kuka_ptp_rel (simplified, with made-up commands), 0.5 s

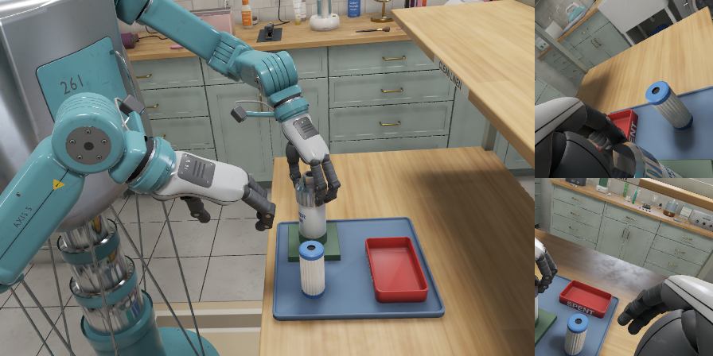R joints 16 28 -9 130 41 -88 36, 421 -166 1035, -4 41 -91, 99 10 1, 64, tips 15 7 125, 21 86 126, 4 87 125. L joints 47 27 -59 100 39 -65 19, 485 54 938, 0 1 -100, -77 64 0, 51, tips 15 -13 124, 21 -78 125, 4 -80 125. Torso joints 396. Base. Camera 621 -611 1378, -26 82 -51, 96 26 -9

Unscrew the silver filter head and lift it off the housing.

R: PTP_REL {A1 0.05, A2 -0.03, A3 -0.06, A4 0.00, A5 -0.05, A6 -0.04, A7 0.03}
R: GRIP(64.8)
L: PTP_REL {A1 -5.59, A2 -19.34, A3 3.73, A4 -6.37, A5 -36.83, A6 -34.67, A7 49.12}
L: GRIP(35.9)
L: SET_thumb({thumb_x 0.1, thumb_y -1.7, thumb_z -0.9})
L: SET_index({index_x 0.0, index_y 1.0, index_z 0.2})
